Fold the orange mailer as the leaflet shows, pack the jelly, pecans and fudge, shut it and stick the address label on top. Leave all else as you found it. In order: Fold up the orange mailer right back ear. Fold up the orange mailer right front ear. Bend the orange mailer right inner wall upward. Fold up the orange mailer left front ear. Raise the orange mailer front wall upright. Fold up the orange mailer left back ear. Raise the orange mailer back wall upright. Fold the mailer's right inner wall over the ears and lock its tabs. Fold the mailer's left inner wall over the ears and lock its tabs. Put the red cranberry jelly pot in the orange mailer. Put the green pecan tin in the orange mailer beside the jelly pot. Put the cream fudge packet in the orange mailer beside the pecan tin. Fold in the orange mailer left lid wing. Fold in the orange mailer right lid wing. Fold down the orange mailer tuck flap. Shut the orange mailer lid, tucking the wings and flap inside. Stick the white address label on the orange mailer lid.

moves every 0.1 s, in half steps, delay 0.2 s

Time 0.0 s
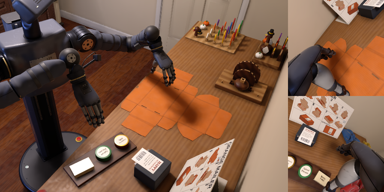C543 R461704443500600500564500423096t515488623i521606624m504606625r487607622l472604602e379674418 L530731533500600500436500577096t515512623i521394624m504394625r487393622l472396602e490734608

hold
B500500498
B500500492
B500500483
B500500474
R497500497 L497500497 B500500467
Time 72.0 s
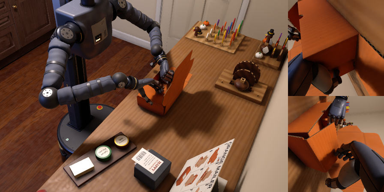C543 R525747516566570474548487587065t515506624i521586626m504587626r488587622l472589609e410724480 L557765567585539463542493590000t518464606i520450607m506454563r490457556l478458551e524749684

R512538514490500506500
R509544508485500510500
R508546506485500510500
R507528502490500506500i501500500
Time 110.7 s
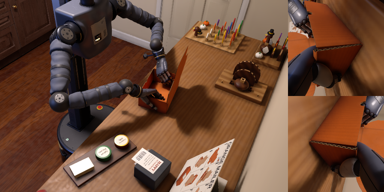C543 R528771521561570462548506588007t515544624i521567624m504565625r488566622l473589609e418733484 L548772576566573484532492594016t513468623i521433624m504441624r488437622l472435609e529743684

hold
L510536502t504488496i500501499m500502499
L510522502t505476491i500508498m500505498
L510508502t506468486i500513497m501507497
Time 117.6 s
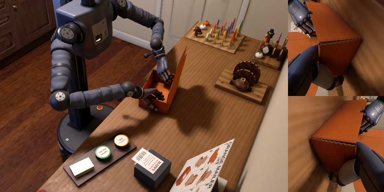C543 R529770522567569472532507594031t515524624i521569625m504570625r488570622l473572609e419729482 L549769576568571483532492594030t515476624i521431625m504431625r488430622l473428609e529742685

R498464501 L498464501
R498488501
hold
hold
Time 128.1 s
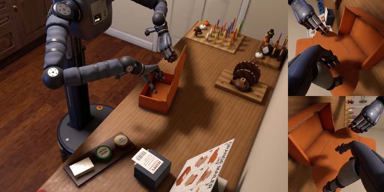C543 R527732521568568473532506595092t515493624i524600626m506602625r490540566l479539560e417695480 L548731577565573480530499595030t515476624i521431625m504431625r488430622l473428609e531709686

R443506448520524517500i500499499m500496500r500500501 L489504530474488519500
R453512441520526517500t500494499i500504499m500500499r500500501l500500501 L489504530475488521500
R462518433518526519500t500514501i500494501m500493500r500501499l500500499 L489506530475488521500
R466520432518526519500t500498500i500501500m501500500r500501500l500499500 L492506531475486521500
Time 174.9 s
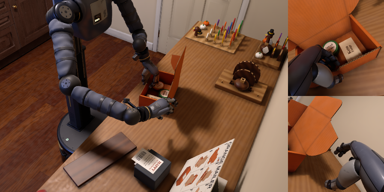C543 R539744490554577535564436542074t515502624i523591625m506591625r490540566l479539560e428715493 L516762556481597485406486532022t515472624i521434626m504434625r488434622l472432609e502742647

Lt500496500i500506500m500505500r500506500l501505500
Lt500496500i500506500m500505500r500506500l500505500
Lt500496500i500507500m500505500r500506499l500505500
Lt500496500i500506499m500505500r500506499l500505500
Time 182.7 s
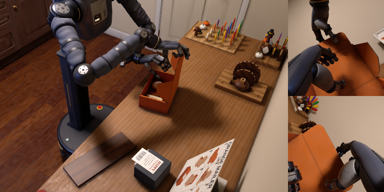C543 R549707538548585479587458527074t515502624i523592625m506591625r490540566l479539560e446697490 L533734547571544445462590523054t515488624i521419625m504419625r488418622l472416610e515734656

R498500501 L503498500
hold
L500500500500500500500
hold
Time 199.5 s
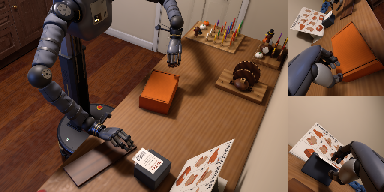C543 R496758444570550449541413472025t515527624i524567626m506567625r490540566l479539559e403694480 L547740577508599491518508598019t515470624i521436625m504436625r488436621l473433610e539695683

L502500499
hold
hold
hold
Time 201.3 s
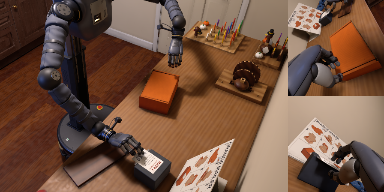C543 R507758437569550448540413470025t515527624i524567626m506567625r490540566l479539559e412698481 L548740577505600496518504598019t515470624i521436625m504436625r488436621l473433610e540695681

Rt500505500i500495500m500496500
Ri500494500m500495500
Rt500505500i500494500m500495500
Rt500505500i500494500m500495500
Rt500504500i500494500m500495500
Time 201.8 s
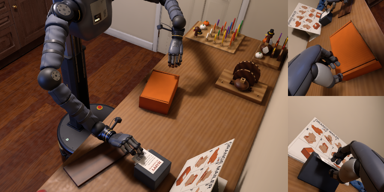C543 R507758437569550448540413470017t515531624i524562626m506563625r490540566l479539559e412698481 L548740577505600496518504598019t515470624i521436625m504436625r488436621l473433610e540695681

Rt500505500i500493500m500495500
Rt500505500i500493500m500495500
Rt500505500i500494499m500495500
Rt500505500i500497499m500495500
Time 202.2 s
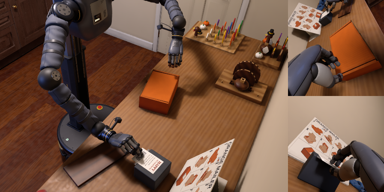C543 R507758437569550448540413470005t515536625i524555626m506557625r490540566l479539559e412698481 L548740577505600496518504598019t515470624i521436625m504436625r488436621l473433610e540695681

Rt500506500m500495500
Rt500505498i498494498m500499499
Rt501509496i498492497m500497497r500500498l500500498
Rt501512495i497490497m500495496r500500497
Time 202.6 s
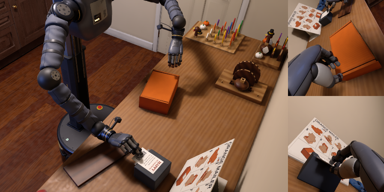C543 R506758437569550448540413470001t515538626i525554626m506554627r490540566l479539559e412698481 L548740577505600495518504598019t515470624i521436625m504436625r488436621l473433610e540695681

R500502500l501500497
R500496500r500500497
R500488500i498492497r500500497l501501498e498486494
R498480501i498492497m499497499l500501498
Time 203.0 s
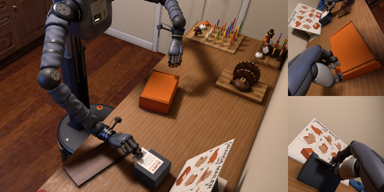C543 R507758437569550448539413470000t515539624i524552626m507553624r491540563l479539557e412698481 L548740577505600495518504598019t515470624i521436625m504436625r488436621l473433610e540695681

R495472504r499500497l500500498
R492462506l500500498 L498498501
R491454508r500501497l500501498
R489446509
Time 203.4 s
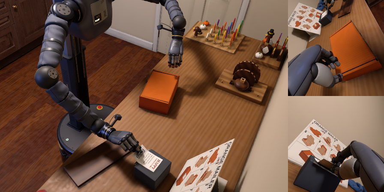C543 R506753437569550448540413470000t515540624i523550626m506553625r490540560l479540554e410694480 L548740577505600496518504598019t515470624i521436625m504436625r488436621l473433610e540695681

R489436509
R489428509i499494498m500496498r500501498l500501498
R491424511e463460497
R496432527
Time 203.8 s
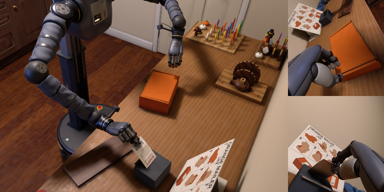C543 R504740439569550448540414470000t514540624i523550626m506553625r490541558l479541552e402687478 L548740577505600496518504598019t515470624i521436625m504436625r488436621l473433610e540695681

R504446549t502510497r499502499
R513470575500496500500
R519492594500492500500
R522502601500490500500
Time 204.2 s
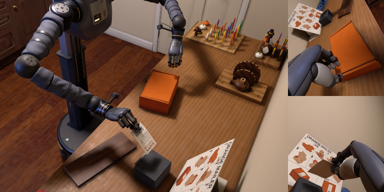C543 R504726447569550448540413470000t515540624i524550626m506553625r490543556l478542551e394680478 L548740577505600496518504598019t515470624i521436625m504436625r488436621l473433610e540695681

R522502601500490500500e524512498
R522504601500490500500e531512497
R522504601499490498500e538520499
R522504601500490500500e540524501
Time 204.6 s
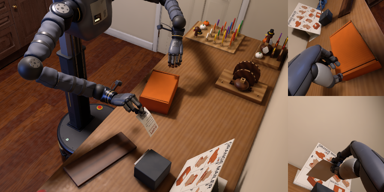C543 R508726470572550453542414473000t515540624i524550626m506553625r490543556l478542551e397682478 L548740577505600496518504598019t515470624i521436625m504436625r488436621l473433610e540695681

R522502601500488500500e544524502
R522502601500488500500e548526504
R522504601500490500500e555530506
R522504601500490500500e557532509
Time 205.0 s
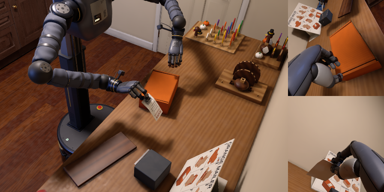C543 R513727493576550459544413477000t515540624i524550626m506553625r490543556l478542551e405687478 L548740577505600496518504598019t515470624i521436625m504436625r488436621l473433610e540695681

R522502601500488500500e563532515
R522502601500488500500t503510496e564534520
R522504601500490500500e567538524
R522502601500490500500e567540530
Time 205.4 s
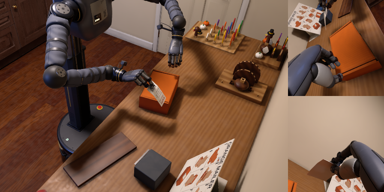C543 R518728516579550465546413480000t515540624i524550626m506553625r490543556l478542551e418694480 L548740577505600496518504598019t515470624i521436625m504436625r488436621l473433610e540695681

R522504601500490500500e566540536
R524516597500490500500e567542543
R528526589500490500500e563542547
R523528564e548534541
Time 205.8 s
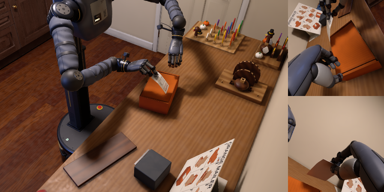C543 R524729538582550471547413484000t515540624i524550626m506552624r490543556l478542551e433703487 L548740577505600496518504598019t515470624i521436625m504436625r488436621l473433610e540694681

R517524538
R507516518
hold
hold
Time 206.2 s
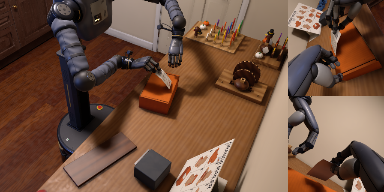C543 R528735551582550474548414485000t515540624i524550626m506552624r490543556l478542551e444710496 L548740577505600495518504598019t515470624i521436625m504436625r488436621l473433610e540695681

hold
R500514500 L497502484
R498528501 L496504467
R491534502 L493506448
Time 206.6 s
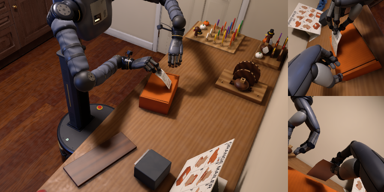C543 R528735551582550474548413485000t515540624i524550626m506552624r490543556l478542551e444711496 L548740577505600496518504598019t515470624i521436625m504436625r488436621l473433610e540695681

R483534504 L490508435500498500500
R480536507e495516509 L487510432
R480538507e496516511 L487514435
R484538506e495516509 L486522436
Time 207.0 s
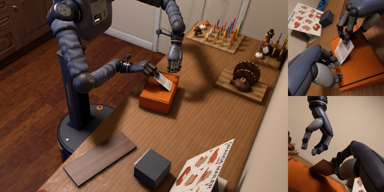C543 R526743552582550474548414485000t515540624i524550626m506552624r490543556l478542551e443715498 L546742564505600496517503598019t515470624i521436625m504436625r488436621l473433610e542697670

R490534503 L485528442
R494518502 L487524456
L490522472
L495528488e497506487
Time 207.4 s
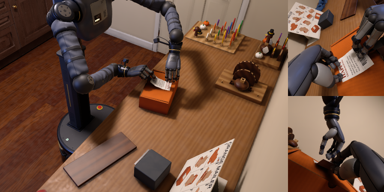C543 R523751553582550474548413485000t515540624i524550626m506552624r490543556l478542551e442718500 L543747551504600496517503598019t515470624i521436625m504436625r488436621l473433610e542700657

L499534498
L500532500
L500528500
L500522503
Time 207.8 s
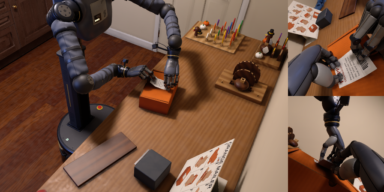C543 R522751553582550474548413485000t515540624i524550626m506552624r490543556l478542551e441718500 L542754549505600496517504598019t515470624i521436625m504436625r488436621l473433610e541703653

R502502499 L498520501
L491508505
L481498508t501497500i500501500m500501500
L476498509t502494499i500504499m500502499
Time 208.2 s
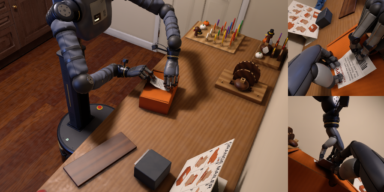C543 R522751553583550474548413485000t515540624i524550626m506552624r490543556l478542551e441718500 L542754548505600495517504599020t514471624i521436625m504436625r488436621l473433610e540703653

L476504509t501493498
L484516506t500502500i500498500m500499500
L494526502t500505501m500499501
L498526501t500507502i501495502
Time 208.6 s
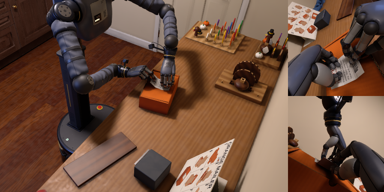C543 R522751553582550474548414485000t516540624i524550626m506552624r490543556l478542551e441718500 L537754550505600495517504598011t515465623i521440624m504438624r488436621l473433610e540704655

Lt500508502i501494502
Lt501509503i501493502
L498526504t500509503i501492502
R502498499501500502500t502508497i498496498m500498499 Lt500510504i501491503
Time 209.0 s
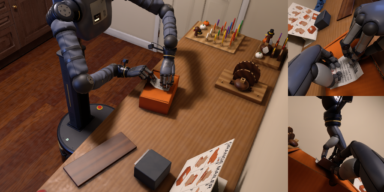C543 R522751553582550474548413485000t516539624i524550626m506552624r490543556l478542551e441718500 L537754550505600494517505598012t515465622i521441624m504436625r488436621l473433610e540704655

R503498497504502515500t501503500i499499500m500499500 Lt501511503i501491502
R503496497509502529500t500499500i500501500m500501500 Lt501512503i501492502
R503494497513500534500t500498500i501502501m500502500e503474482 Lt501514503i500493502
R503494497513498534500t499497499i500504500m500504500
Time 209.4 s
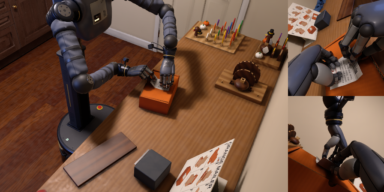C543 R523751553578557474554418483000t516538625i524551626m506552624r490543556l478542551e441718500 L537754550505600494517505598014t514465624i521436625m504436625r488436621l473433610e540704655

R502494499511500535500t499498499i500505500m500505500 Lt502515503
R500494500510500536500t499491499i500514500m500511500r500498504l500498504 Lt502515502i500497500
R498494501512500537500t498491499i500514500m500509501r500499504l500499503e513470487 Lt502516502
R496492501513500534500t498491499i500509500m500507501r500498507l501498506 Lt502516502
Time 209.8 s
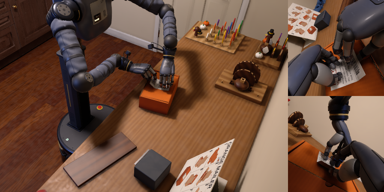C543 R523751553561577480573436476008t516532625i524555626m506556624r490543556l478542551e442713496 L537754549505600494517505598016t514467624i521434626m504436625r488436621l473433610e540704655

R488494505509498529500t498493499r500499504l500500503 L501528507t501516502i500499500
R482496507506498523500t497494499r500500504l500500503 Li500503500
R475496508t497496500i500499500r500500502l500500502 Lt495514502i500504499
R469494510r500500502 Lt491512502
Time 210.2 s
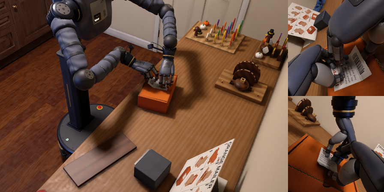C543 R521751554542590486586456473025t516526624i524566626m506565625r490541563l478540556e444707494 L536754549504600495517504598022t522471624i521432626m504436625r488436621l473433610e540704654

R468494509t499501501r500500502e495502497 Lt490511502i500502499
R474496509499500498500t501506501r500500502l501500501e496504498 Lt488510502
R488498505r500499501 Lt487510502
R500502500 Lt486509501
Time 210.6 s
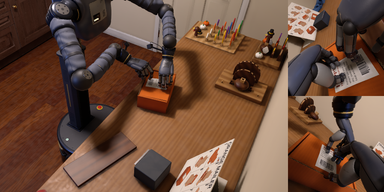C543 R513749556540591487587458473027t514523624i524565626m506565625r490541565l478540558e443707494 L535754549504600495517504599022t521473624i521436625m504436625r488436621l473433610e540704654

Rl500499501 Lt485509501
Lt484509500
Lt484508500
Lt483508500
R509504498 Lt483507500
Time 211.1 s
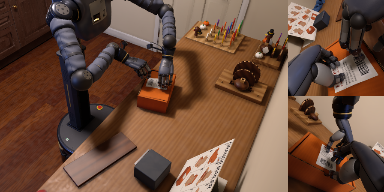C543 R512749556540590487586457473022t515528625i524565626m506565625r490540566l478539560e443708494 L535754550504600496517504599021t520472625i521436625m504436625r488436621l473433610e540704654

R513506497 Lt482507499
R513506497 Lt482507499
R510506497 Lt482507499
Lt488506500
Lt493506500
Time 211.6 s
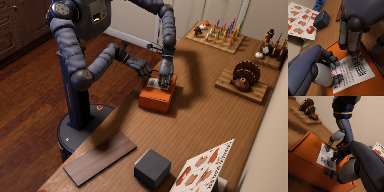C543 R513749556540590487586457473022t515528625i524565626m506565625r490540566l478539560e443708494 L535754550504600496517503599020t512472624i521436625m504436625r488436621l473433610e540704654

Lt494506501
R503498487t500494500i500506500m500507500 Lt496509501i500498501m500498500r500498500l500498500
R494484465502500499500t500486500i500515500m500515500 Lt498509501i500498500
R485474442500498497500t500482500i500518500m500518500e448460457 L508520504501498502500t499510501m500498500
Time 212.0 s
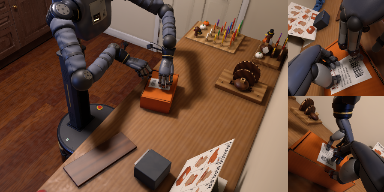C543 R513749556540590487586457473022t515528625i524565626m506565625r490540566l478539560e443708494 L536754550505600496517503599020t508471624i521436625m504436625r488436621l473433610e540704654

R484470422e429444447 L500504506501492502500t500510501
R491470411499498498500e418440449 L486492509498488501500t501510501
R498474408499496496500e414440460 L466492513t503509501
R504478408e418442467 L461500512t505498500
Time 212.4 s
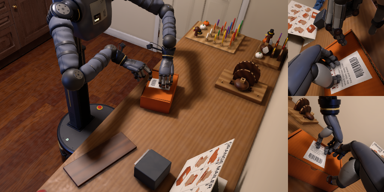C543 R510744545542590487586456474056t515512625i524582626m506582625r490540566l478539560e432700485 L536754550505600497514503599024t508473624i521434625m504434625r488434621l473432609e540704655

R504480405500498497500 L475516508500500500500t505493500
R507484403499498496500 L493524501
R511486402 L499522498t504493499
R512488409499498498500 L496516501t505492499
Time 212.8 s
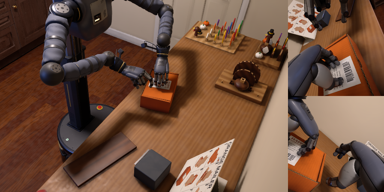C543 R510739524544589488585454476060t515509625i524584626m506584625r490540566l478539560e414688478 L529754552505600496510504599030t511479625i521434625m504434625r488434621l473432609e539706657

R509490424500498497500 L488500502t506490499
R506492442499498496500 L480490504t507490499
R503494463499498496500 L472490508t503496500
R499496480499498498500 L471502509t500501500
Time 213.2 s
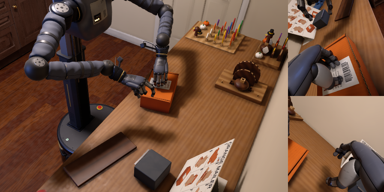C543 R512736505546588488585452477060t515509625i524584626m506584625r490540566l478539560e402682477 L528754553505600497511503599024t514473624i521434625m504434625r488434621l473432609e539706657

R499498493 L483518504t498503500
R502500499 L496524501
Lt499502500
L503510500
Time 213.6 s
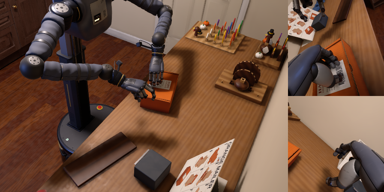C543 R513735499548587488584451479060t515509625i524584626m506584625r490540566l478539560e399680477 L523754554505600496511504599022t516471624i521434625m504434625r488434621l473432609e538708658

L503492500t499502501
L503468503
L506442510t500501501e516468510
Re502494499 L510434528
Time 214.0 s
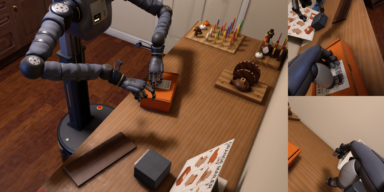C543 R513735499548587488584451479060t515509625i524584626m506584625r490540566l478539560e399680477 L523754554505600497511503599023t515472624i521434625m504434625r488434621l473432609e538708658

L521438553
L532450572
L539468584
L543478589
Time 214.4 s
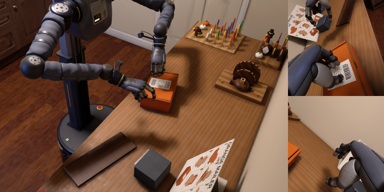C543 R513735499548587488584451479060t515509625i524584626m506584625r490540566l478539560e400680477 L525741560505600496511504599024t515473625i521434625m504434625r488434621l473432609e541700664

L542482590
L538484583
L531488568
L524490550
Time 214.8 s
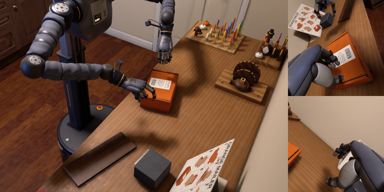C543 R513735499548587488584451479060t515509625i524584626m506584625r490540566l478539560e400680477 L534735579505600496511504599024t515473625i521434625m504434625r488434621l473432609e539693685

L517494533
L511496519
L505498509
hold
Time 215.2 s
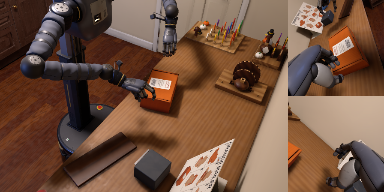C543 R513735499548587488584451479060t515509625i524584626m506584625r490540566l478539560e400680477 L540732591505600496511504599024t515473625i521434625m504434625r488434621l473432609e535689696

hold
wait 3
R496498501
R494496502
hold
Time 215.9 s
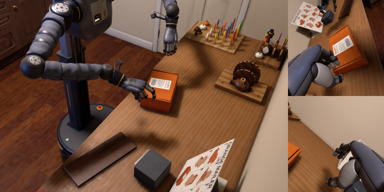C543 R513735499548587488584451479060t515509625i524584626m506584625r490540566l478539560e400680477 L541732593505600496511504599024t515473625i521434625m504434625r488434621l473432609e534688697

hold
hold
L502506477
L506514451
